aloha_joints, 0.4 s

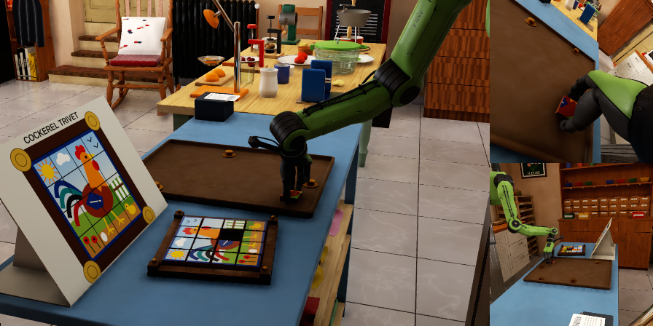R joints -5 26 83 -104 134, 275 -429 22, 0 0 -100, -74 -68 0, 56, tips 15 11 124, 24 82 125, 6 83 125, -10 40 66. Torso joints 865. Base. Camera 975 635 605, -44 -82 -37, -88 47 1
[-0.093, 0.454, 1.443, -1.819, 2.334, 0.58, 0.015, 0.011, 0.124, 0.024, 0.082, 0.125, 0.006, 0.083, 0.125, -0.010, 0.040, 0.066, 0.865, 0.000, 0.000, 0.000]

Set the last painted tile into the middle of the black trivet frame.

[-0.094, 0.454, 1.444, -1.820, 2.334, 0.45, 0.015, 0.018, 0.124, 0.024, 0.074, 0.125, 0.007, 0.075, 0.125, -0.010, 0.040, 0.065, 0.865, 0.000, 0.000, 0.000]
